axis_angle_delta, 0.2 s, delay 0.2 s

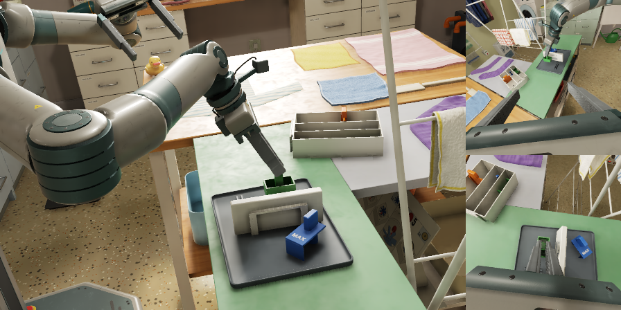R 602 -420 106, 43 -10 -90, -22 -97 0, 11. L 472 -22 290, 35 -70 -62, -92 -37 -10, 128. Camera 281 -1240 627, 24 84 -48, 94 -33 -11

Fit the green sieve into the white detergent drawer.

right position: 7.3 3.6 3.4; rotation: -0.04 0.04 -1.00 4.4; gripper: 0.0
left position: 0.0 0.0 0.0; rotation: -0.75 -0.66 -0.05 0.1
